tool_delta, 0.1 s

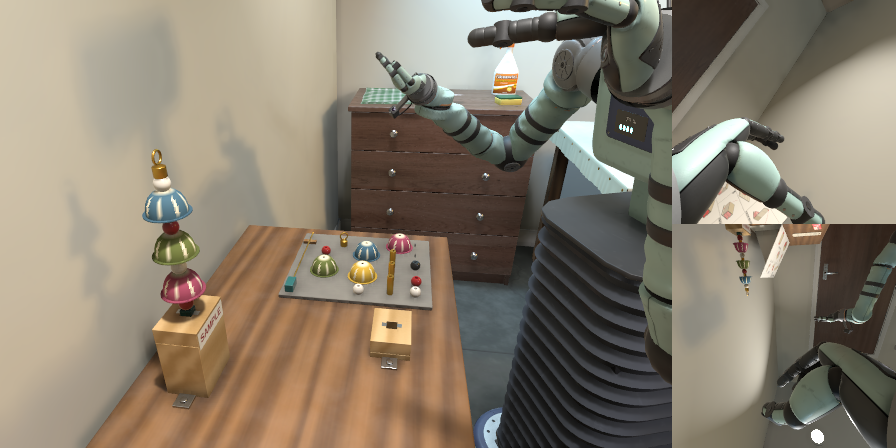R 87 102 902, -73 -68 -8, 6 5 -100, 13, tips 13 21 104, 13 57 106, 5 37 62. L 97 9 307, -98 -1 20, 19 34 92, 81, tips 13 10 103, 18 -89 104, 3 -90 105. Base. Camera 483, -1 45 89, 100 1 0

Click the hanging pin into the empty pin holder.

R516501502505512513501t500500500i500500500m500500500 L500500500t500500500m500500500 B500500500
